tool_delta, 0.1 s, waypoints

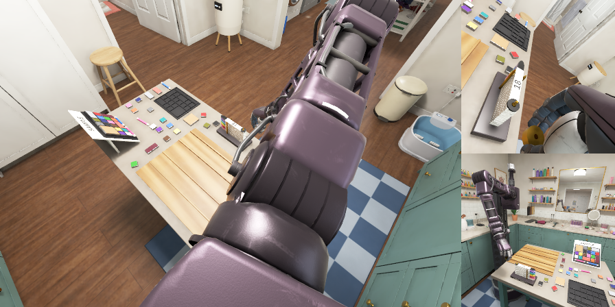R 101 584 506, 0 100 0, -43 0 90, 19, tips 12 24 105, 20 55 105, 5 56 106, -9 34 48, -18 34 43. Base. Head -64 56. Camera 706, 0 83 56, 100 0 0

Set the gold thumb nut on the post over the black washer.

R526536502500501474485t501509498i499496499m500495498r500501499l500500500 B500500500 E505500
